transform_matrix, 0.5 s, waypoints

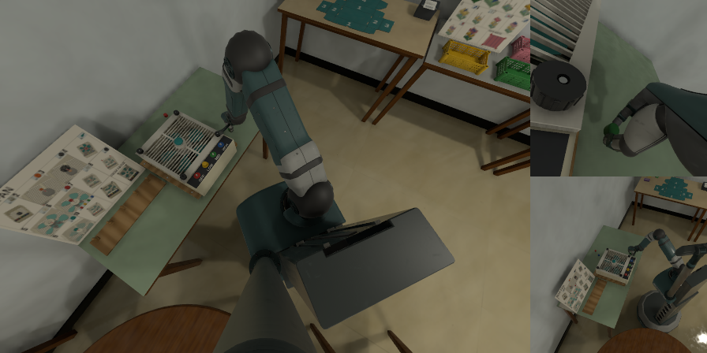R 602 111 786, 0 0 -100, 99 17 0, 7, tips 16 31 124, 15 62 125, 7 44 66. Base. Camera -8 152 1573, 34 -13 -93, -37 -93 0
matrix: -0.172 0.985 0.003 0.602 0.985 0.172 0.001 0.111 0.000 0.003 -1.000 0.786; gripper: 0.007; thumb: 0.016 0.031 0.124; index: 0.015 0.062 0.125; middle: 0.007 0.044 0.066
base: 0.000 0.000 0.000

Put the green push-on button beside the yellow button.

matrix: -0.172 0.985 0.003 0.592 0.985 0.172 0.001 0.119 0.000 0.003 -1.000 0.824; gripper: 0.000; thumb: 0.017 0.046 0.120; index: 0.018 0.048 0.121; middle: 0.007 0.045 0.063
base: 0.001 0.000 0.000
